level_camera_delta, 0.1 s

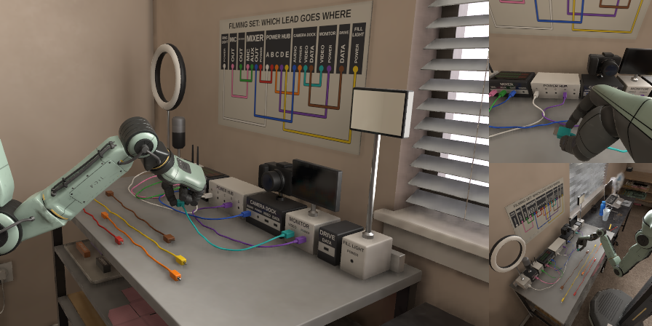R -155 339 1065, -20 85 48, 94 3 34, 6, tips 20 38 148, 21 73 150, 9 54 77, -13 52 69. Base. Camera 1217, 1 22 98, 100 -3 0

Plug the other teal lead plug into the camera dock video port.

R519498489500518500494t501509498i501491498m500500499r500500498 B500500500
